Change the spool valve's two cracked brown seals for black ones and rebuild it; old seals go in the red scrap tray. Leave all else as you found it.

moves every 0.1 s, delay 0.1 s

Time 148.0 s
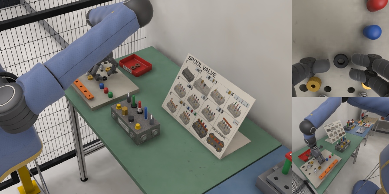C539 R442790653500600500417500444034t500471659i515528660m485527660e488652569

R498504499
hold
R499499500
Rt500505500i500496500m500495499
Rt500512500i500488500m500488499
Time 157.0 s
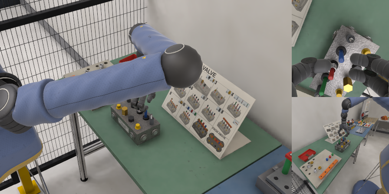C539 R498761562500600500449500414031t500473659i515526660m485526660e520639462

Rt500492507i500508507m500507506
Rt500474518i500527518m500527517
Rt500450520i500550519m500550519
Rt500446510i500554510m500555510
Ri500538501
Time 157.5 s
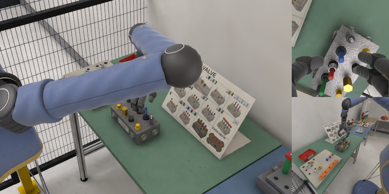C539 R498761562500600500449500414103t500437679i515562680m485563680e520639462

Rt500481496i500519497m500518497
Rt500493498
hold
R498498501t500505500i500496500m500496500
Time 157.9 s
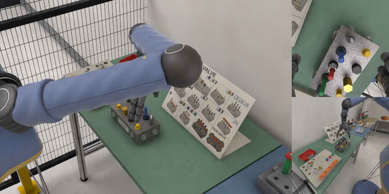C539 R498761562500600500449500414152t500408676i515590678m485590678e520639462

R494499506t500513500i500488500m500488500
R489499512500501500500t500512500i500488500m500488500
R481500522500503500500t500510500i500489500m500489500
R474500531500504500500t500507500i500489500m500489500e500496537
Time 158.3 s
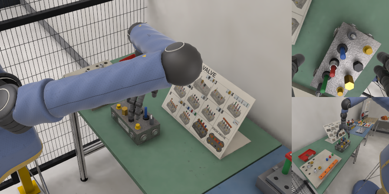C539 R495761565500600500448500415135t500421677i515578678m485578678e520639469

R469501538500505500500t500506500i500489500m500489500e499495546
R467501542500505500500t500505500i500489500m500489500e498497549
R466503542501505500500t500506500i500489500m500489500e496500550
R466504541501505500500t500507500i500489500m500489500e495502549
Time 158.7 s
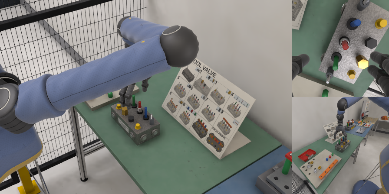C539 R482762582500600499442500419115t500428677i515566678m485565678e518636492

R466504541501505500500t500508500i500489500m500489500e494504549
R466506541500505500500t500509500i500489500m500488500e492506550
R466507541501505500500t500509500i500489500m500488500e490507549
R466507541501505501500t500509500i500488500m500488500e488508548
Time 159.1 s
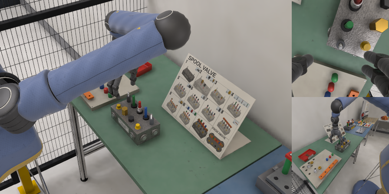C539 R468765600501600499435500424092t500438677i515552678m485551678e513637515

R466506541501505501500t500509500i500488500m500488500e487508546
R467506541501505500500t500509500i500488500m500488500
R467506541501505500500t500510500i500488500m500488500
R466506542501505500500t500511500i500487500m500488500
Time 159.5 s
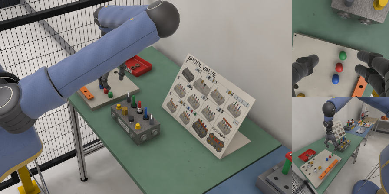C539 R454768618500600500430500429067t500449677i515539678m485537678e506640537

R466507541500505500500t500512500i500488500m500489500e478510546
R466507541500505500500t500512500i500494500m500494500e476509544
R466506541501505500500t500512500i500495500m500496500e475511542
R466507541501505500500t500513500e475512540
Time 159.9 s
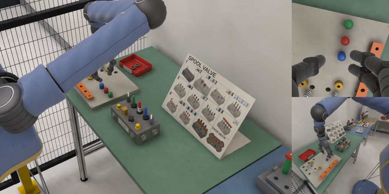C539 R440771636500600499424499435041t500463677i515527678m485526678e495644557

R467506541501505500500t500504499i500495499m500495499
R467506541501505500500t500512496i500489497m500489497
R469507538501504500500t500504499i500498499m500498499
R472506534501504499500t500502501i500503501m500503501
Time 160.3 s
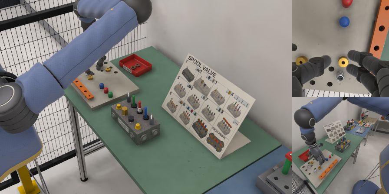C539 R426775654500600499420499441022t500474675i515519677m485519677e482649574

R479503524501503499500
R486501515501502500500i500504501m500504501
R494500507
hold
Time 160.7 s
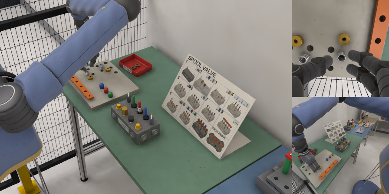C539 R419776664500600499417500444028t500474677i515524678m485524678e476652580

R499499499
hold
R499500500
R499504500e499503502
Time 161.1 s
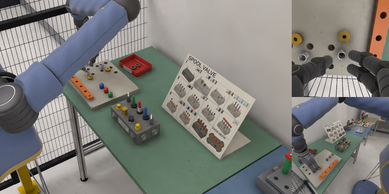C539 R418776664500600500417500444028t500474677i515524678m485525678e476652580

R499510500e500505502
R499516500
R500520500
R500518500
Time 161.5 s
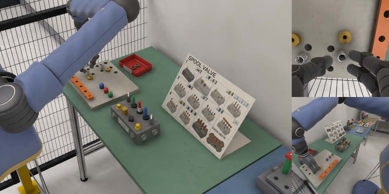C539 R419782664500600500417500444028t500474677i515524678m485525678e476656582

R499511499
R498504499
hold
hold
